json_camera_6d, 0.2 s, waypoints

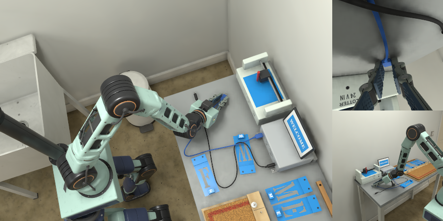R 227 -48 1385, 57 -40 72, -79 -49 36, 17. Camera 1301, -18 -38 -91
{"arm": {"position": [0.227, -0.048, 1.385], "rotation": [-0.208, 0.774, 0.597, -0.793, -0.491, 0.360], "gripper": 0.017}}

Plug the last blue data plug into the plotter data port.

{"arm": {"position": [0.227, -0.048, 1.386], "rotation": [-0.201, 0.777, 0.597, -0.791, -0.488, 0.368], "gripper": 0.000}}
